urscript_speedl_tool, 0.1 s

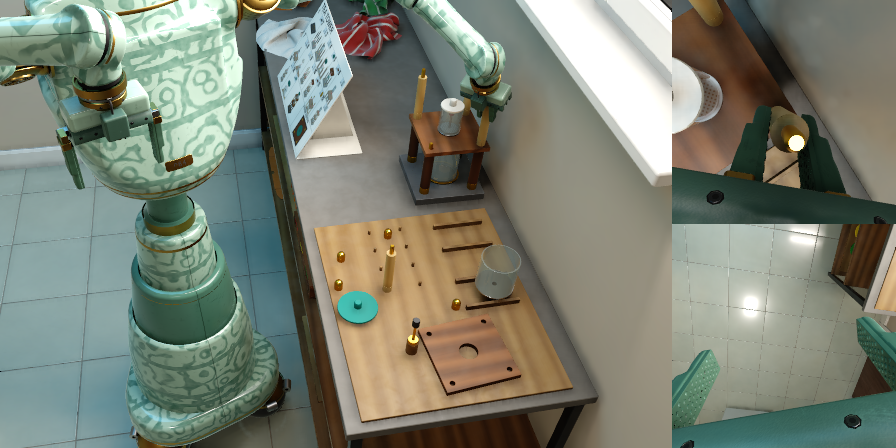R -297 696 818, 0 100 -1, 85 0 53, 110. L 402 1047 1458, 23 92 32, 82 -1 -57, 22. Base. Camera 1314, 2 70 71, 100 -3 0

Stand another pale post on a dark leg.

speedl(in_tool([0.000, 0.000, 0.000, 0.00, 0.00, 0.00]), a=5) # right
rq_move(0) # right
speedl(in_tool([0.000, 0.000, 0.000, 0.00, 0.00, 0.00]), a=5) # left
rq_move(163) # left
set_base([0.000, 0.000, 0.00])
